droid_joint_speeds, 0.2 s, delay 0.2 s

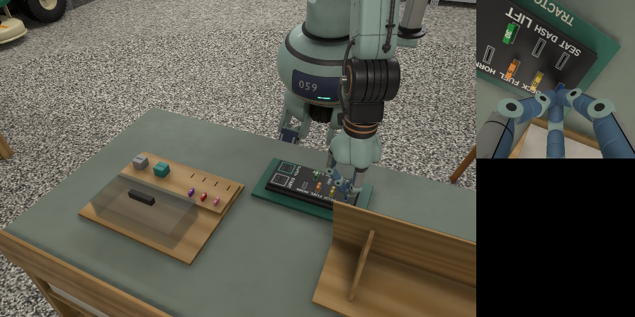R joints -21 40 105 -4 28 -65, 438 179 816, 0 1 -100, 1 100 1, 0, tips 0 -7 147, 7 4 147, -7 4 147. Torso joints 281. Base. Camera 1005 218 1354, -68 -35 -65, -43 90 -4

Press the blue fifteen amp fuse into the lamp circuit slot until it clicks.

[0.00, 0.07, -0.01, -0.01, -0.06, 0.00, 1.00, 0.000, 0.000, 0.000, 0.000, 0.000, 0.000, 0.000, 0.000, 0.000, -0.001, 0.000, 0.000, 0.00]
